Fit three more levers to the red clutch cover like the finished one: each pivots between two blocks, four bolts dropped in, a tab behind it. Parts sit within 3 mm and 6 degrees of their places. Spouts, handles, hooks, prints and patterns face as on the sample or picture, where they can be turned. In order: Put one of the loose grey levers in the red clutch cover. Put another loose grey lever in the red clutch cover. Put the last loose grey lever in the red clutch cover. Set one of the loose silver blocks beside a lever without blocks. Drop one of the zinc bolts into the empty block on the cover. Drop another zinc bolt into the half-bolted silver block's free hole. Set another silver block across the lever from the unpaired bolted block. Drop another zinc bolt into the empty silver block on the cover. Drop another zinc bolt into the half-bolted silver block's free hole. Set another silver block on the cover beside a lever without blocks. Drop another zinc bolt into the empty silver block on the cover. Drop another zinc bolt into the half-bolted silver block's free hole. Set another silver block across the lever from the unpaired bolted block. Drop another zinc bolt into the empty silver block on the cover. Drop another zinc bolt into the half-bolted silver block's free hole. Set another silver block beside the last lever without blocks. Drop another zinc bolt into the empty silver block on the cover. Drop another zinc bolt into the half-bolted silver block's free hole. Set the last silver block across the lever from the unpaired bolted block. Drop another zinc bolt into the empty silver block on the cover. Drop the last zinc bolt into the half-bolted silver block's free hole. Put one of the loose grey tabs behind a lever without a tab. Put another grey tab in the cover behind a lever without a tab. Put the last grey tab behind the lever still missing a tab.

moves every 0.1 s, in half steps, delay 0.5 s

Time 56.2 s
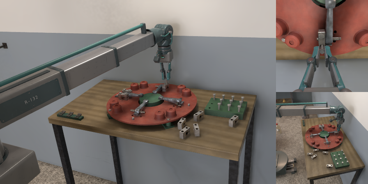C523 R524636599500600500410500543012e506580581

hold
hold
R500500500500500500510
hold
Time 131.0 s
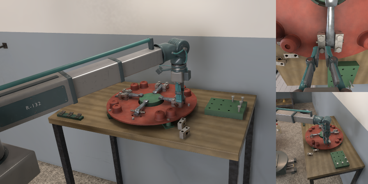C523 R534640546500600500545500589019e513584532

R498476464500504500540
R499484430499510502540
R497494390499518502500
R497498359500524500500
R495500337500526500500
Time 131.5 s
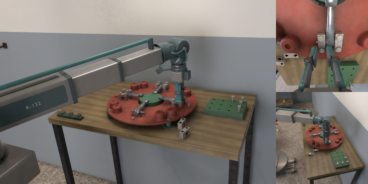C523 R534639546501600500545500589022e513584532

R495506330500528500500
R494524339500526500500
R495544358500522500500
R497554399500516500500
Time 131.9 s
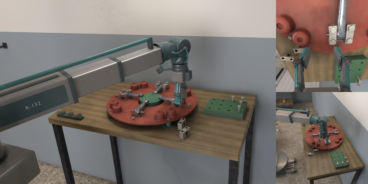C523 R534637535500600500550500587063e513582525

R498552436
R499536469
hold
hold
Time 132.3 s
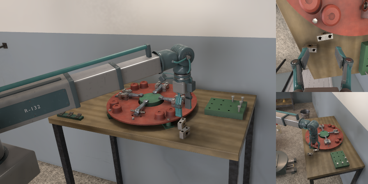C523 R533638510500600500562500579063e511582502

hold
hold
R500506500
R500514500
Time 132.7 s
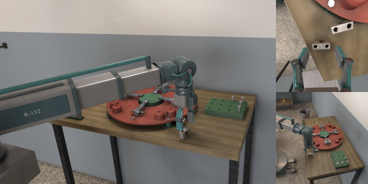C523 R533646500500600501566500575063e509589491

R500526500
R502534501
R502534501
R500530500
hold
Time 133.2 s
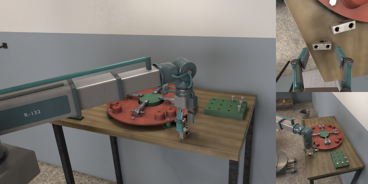C523 R533647499500600500566500575063e509590490

hold
hold
R500500500500500500475
hold
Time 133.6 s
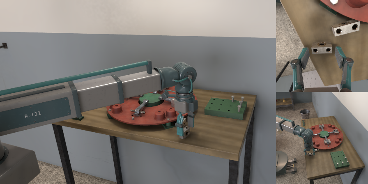C523 R533651499500600500566500575063e510594490

hold
hold
hold
hold
hold
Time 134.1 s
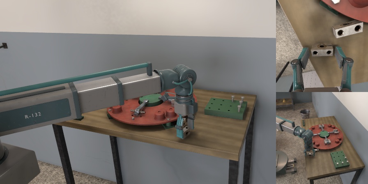C523 R533653499500600500566500575063e509596490

hold
hold
hold
R500484500
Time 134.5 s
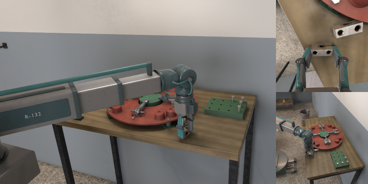C523 R533653499500600500566500575049e509596490

R499462502
R493432508
R484410516500496500500
R459404539500492500500
R430412564500486500500
R406438586500480500500
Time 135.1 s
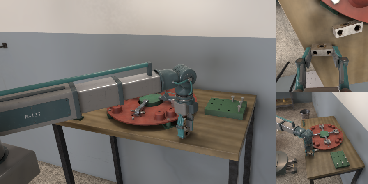C523 R533652499500600500566500575049e509596490

R389466602500476500500
R382486607500472500500
R381498609500472500500
R392508597500476500500
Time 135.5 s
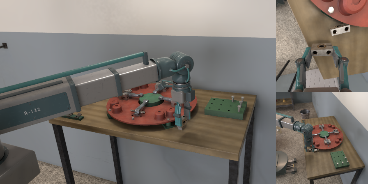C523 R530640502500600500564500577049e508586492

R410518582502480501500
R440528555
R465532533
R485526514
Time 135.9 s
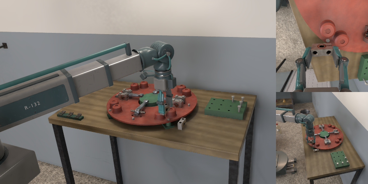C523 R513634518500600500554500584049e493579504

hold
hold
hold
hold
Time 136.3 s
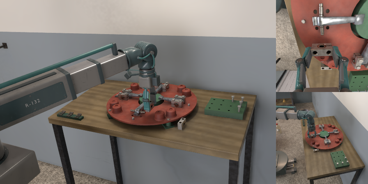C523 R500637530500600500545500589049e480581515

R500506500
R498516499
R498526499
R497532501
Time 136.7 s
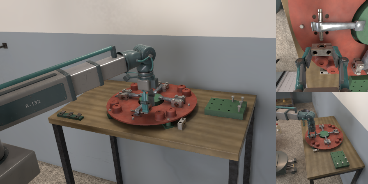C523 R499639531500600500545500589049e479584516

R497528501
R495518504
R487508506
R478502510
R471500513
